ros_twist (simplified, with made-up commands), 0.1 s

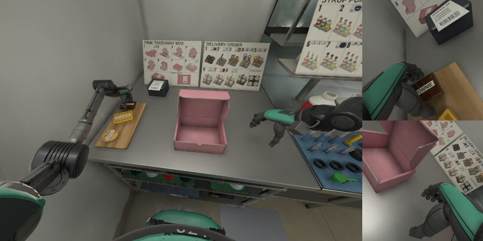R 433 -260 131, 0 0 -100, 90 44 0, 79, tips 15 0 125, 21 94 126, 4 94 125, -13 95 121, -28 95 107. L 659 407 30, 1 0 -100, -99 -14 -1, 78, tips 15 0 125, 21 -93 125, 4 -94 125, -12 -94 122, -28 -95 107. Base. Head 7 42. Camera 123 10 507, 67 9 -74, 12 -99 -1

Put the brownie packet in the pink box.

right_twist: {linear: {x: 0.000, y: 0.000, z: 0.000}, angular: {x: 0.00, y: 0.00, z: 0.00}}
right_gripper: {position: 0.080}
right_thumb: {thumb_x: 0.000, thumb_y: 0.000, thumb_z: 0.000}
right_index: {index_x: 0.000, index_y: 0.000, index_z: 0.000}
right_middle: {middle_x: 0.000, middle_y: 0.000, middle_z: 0.000}
right_ring: {ring_x: 0.000, ring_y: 0.000, ring_z: 0.000}
right_little: {little_x: 0.000, little_y: 0.000, little_z: 0.000}
left_twist: {linear: {x: 0.000, y: 0.000, z: 0.000}, angular: {x: 0.00, y: 0.00, z: 0.00}}
left_gripper: {position: 0.078}
left_thumb: {thumb_x: 0.000, thumb_y: 0.000, thumb_z: 0.000}
left_index: {index_x: 0.000, index_y: 0.000, index_z: 0.000}
left_middle: {middle_x: 0.000, middle_y: 0.000, middle_z: 0.000}
left_ring: {ring_x: 0.000, ring_y: 0.000, ring_z: 0.000}
left_little: {little_x: 0.000, little_y: 0.000, little_z: 0.000}
cmd_vel: {linear: {x: 0.000, y: 0.000}, angular: {z: 0.00}}
head: {pan: 0.00, tilt: 0.00}
